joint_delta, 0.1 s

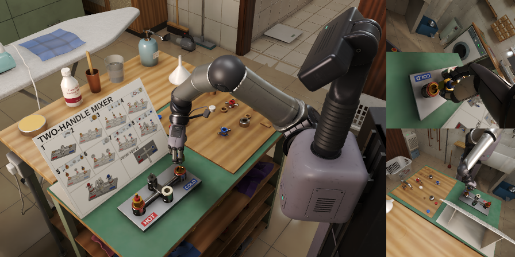R joints 134 -7 -33 108 69 -73 -152, 425 -206 117, 0 0 -100, 13 99 0, 23, tips 12 22 104, 19 57 105, 5 57 105, -9 37 47. Torso joints 747. Base. Camera 302 625 1000, 7 -74 -67, -100 -9 -1

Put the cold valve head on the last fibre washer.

R501505510494491505502485t501515496i499493498m500492497r500500500 B500500500
